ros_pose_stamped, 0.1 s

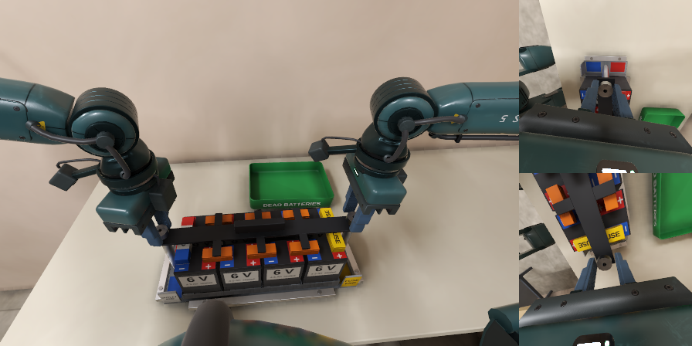R 339 -228 145, -1 1 -100, 99 -17 -1, 33. L 367 114 145, 0 1 -100, 95 -30 -1, 25. Base. Head -10 42. Camera 111 -14 485, 73 -13 -67, -17 -98 0
right_pose: {position: {x: 0.3388, y: -0.2278, z: 0.1447}, orientation: {x: -0.765, y: -0.644, z: 0.002, w: 0.006}}
right_gripper: {position: 0.0334}
left_pose: {position: {x: 0.3674, y: 0.1143, z: 0.1451}, orientation: {x: -0.807, y: -0.590, z: 0.000, w: 0.004}}
left_gripper: {position: 0.0251}
base: {forward: 0.0000, left: 0.0000, turn_left: 0.000}
head: {pan: -0.175, tilt: 0.733}

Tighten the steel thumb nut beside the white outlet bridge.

right_pose: {position: {x: 0.3377, y: -0.2285, z: 0.1448}, orientation: {x: -0.697, y: -0.717, z: 0.002, w: 0.006}}
left_pose: {position: {x: 0.3685, y: 0.1139, z: 0.1449}, orientation: {x: -0.864, y: -0.503, z: 0.000, w: 0.004}}
left_gripper: {position: 0.0000}
base: {forward: -0.0001, left: 0.0000, turn_left: 0.000}
